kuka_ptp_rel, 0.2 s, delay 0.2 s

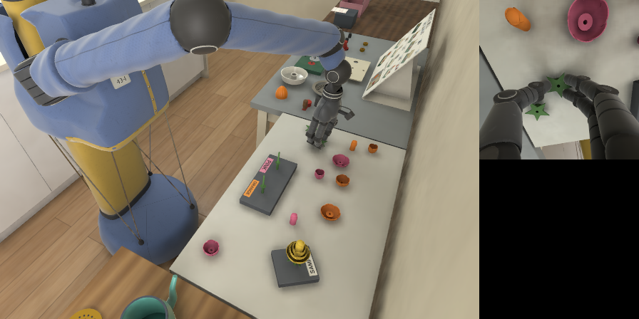R joints 117 -2 -121 79 -64 32 -81, 816 168 23, -1 -1 -100, -30 -95 1, 21, tips 0 -26 177, 15 18 178, -15 17 178. Torso joints 529. Base. Camera 939 -704 749, -32 63 -70, 89 46 0

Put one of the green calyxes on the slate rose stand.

PTP_REL {A1 1.34, A2 0.08, A3 0.04, A4 0.13, A5 -0.22, A6 1.14, A7 0.40}
GRIP(5.9)
